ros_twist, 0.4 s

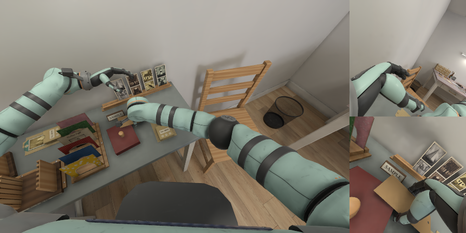R 457 215 16, -9 12 -99, 90 44 -2, 48, tips 13 7 105, 18 70 106, 4 66 105. L 487 201 222, -28 -92 -27, -96 29 0, 67, tips 12 1 105, 18 -78 106, 4 -79 105. Base. Head 2 52. Camera 109 6 583, 55 2 -84, 4 -100 0

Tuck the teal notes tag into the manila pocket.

right_twist: {linear: {x: 0.001, y: 0.000, z: 0.026}, angular: {x: 0.00, y: 0.00, z: 0.00}}
right_gripper: {position: 0.032}
right_thumb: {thumb_x: 0.000, thumb_y: 0.004, thumb_z: 0.000}
right_index: {index_x: 0.000, index_y: 0.000, index_z: 0.000}
right_middle: {middle_x: 0.000, middle_y: 0.000, middle_z: 0.000}
left_twist: {linear: {x: 0.000, y: 0.000, z: 0.000}, angular: {x: 0.00, y: 0.00, z: 0.00}}
left_gripper: {position: 0.067}
left_thumb: {thumb_x: 0.000, thumb_y: 0.000, thumb_z: 0.000}
left_index: {index_x: 0.000, index_y: 0.000, index_z: 0.000}
left_middle: {middle_x: 0.000, middle_y: 0.000, middle_z: 0.000}
cmd_vel: {linear: {x: 0.000, y: 0.000}, angular: {z: 0.000}}
head: {pan: 0.00, tilt: 0.00}
